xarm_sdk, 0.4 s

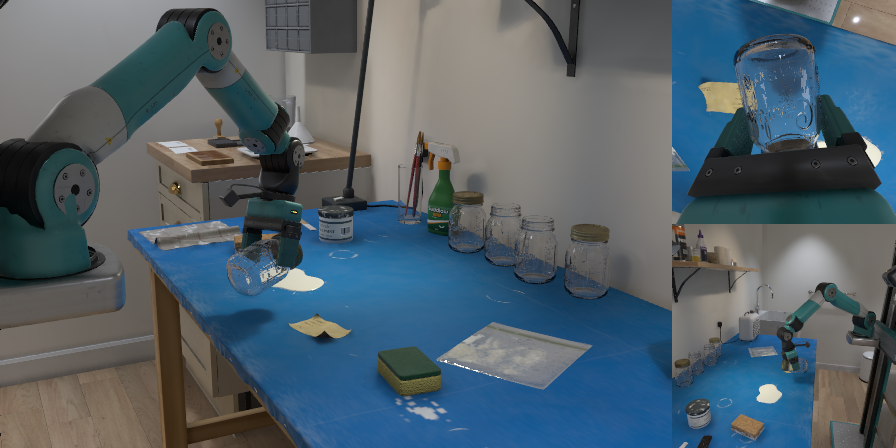R 621 178 101, -26 -21 -94, -44 90 -8, 78. Camera 156 -1118 512, 41 88 -25, 91 -42 -1
arm.set_servo_cartesian([621.5, 178.0, 101.4, -175.0, -18.9, -155.6])
arm.set_gripper_position(704)

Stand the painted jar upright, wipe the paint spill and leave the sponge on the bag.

arm.set_servo_cartesian([674.4, 166.0, 142.2, -167.0, 8.5, -164.7])
arm.set_gripper_position(613)
